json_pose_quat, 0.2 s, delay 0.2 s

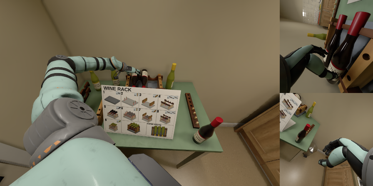R 343 -256 352, 0 0 -100, 92 38 0, 26, tips 12 20 105, 20 59 105, 6 59 105. L 518 531 152, 48 25 -84, -62 77 -13, 67, tips 13 -1 104, 20 -81 105, 6 -80 105. Base. Head 42 46. Camera 64 54 640, 50 46 -73, 67 -75 -2
{"right": {"position": [0.343, -0.256, 0.352], "rotation": [0.000, 0.556, 0.831, -0.002], "gripper": 0.026, "thumb": [0.012, 0.020, 0.105], "index": [0.020, 0.059, 0.105], "middle": [0.006, 0.059, 0.105]}, "left": {"position": [0.518, 0.531, 0.152], "rotation": [0.282, -0.335, 0.898, 0.034], "gripper": 0.067, "thumb": [0.013, -0.001, 0.104], "index": [0.020, -0.081, 0.105], "middle": [0.006, -0.080, 0.105]}, "base": [0.000, 0.000, 0.000], "head": [0.728, 0.800]}

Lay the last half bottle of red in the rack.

{"right": {"position": [0.344, -0.256, 0.352], "thumb": [0.013, 0.020, 0.105], "middle": [0.005, 0.059, 0.105]}, "left": {"position": [0.517, 0.530, 0.160], "rotation": [0.281, -0.334, 0.899, 0.033], "gripper": 0.062, "index": [0.020, -0.077, 0.105], "middle": [0.006, -0.076, 0.105]}, "head": [0.727, 0.800]}
